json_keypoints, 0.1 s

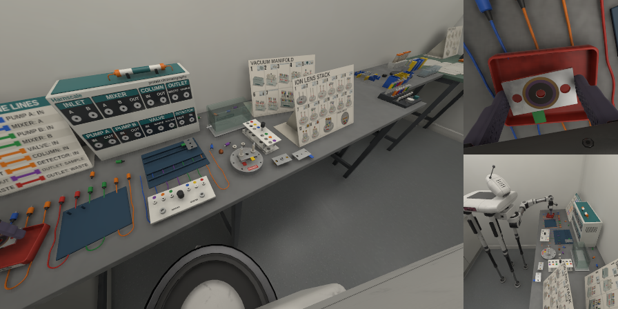R 531 547 50, 2 0 -100, 14 -99 0, 75. Base. Camera 248 -21 504, 67 -18 -71, -26 -96 0
{"arm": {"points": [528.7, 547.5, 169.5, 524.3, 594.5, 49.4, 537.7, 500.4, 49.7]}, "base": [0.0, 0.0, 0.000]}

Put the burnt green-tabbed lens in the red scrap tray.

{"arm": {"points": [523.7, 550.6, 150.7, 519.9, 592.6, 30.6, 531.8, 508.3, 30.9]}}
